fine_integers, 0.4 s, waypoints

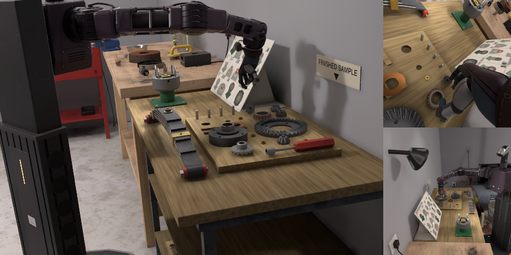R 503 -435 132, -14 -37 -92, 32 86 -39, 31, tips 13 10 91, 13 69 91, 5 36 62, -8 34 55, -18 33 50. Base. Camera -796 -1380 514, 69 66 -31, 67 -74 -7
50269,-43457,13193,-5314,-29644,6017,3053,1275,962,9075,1274,6924,9128,491,3628,6236,-843,3399,5514,-1775,3317,4951,0,0,0

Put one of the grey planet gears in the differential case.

50156,-43460,13240,-5326,-29655,6010,3100,1204,945,9094,1265,6988,9173,504,3702,6289,-852,3472,5417,-1755,3327,4907,1273,2055,1127
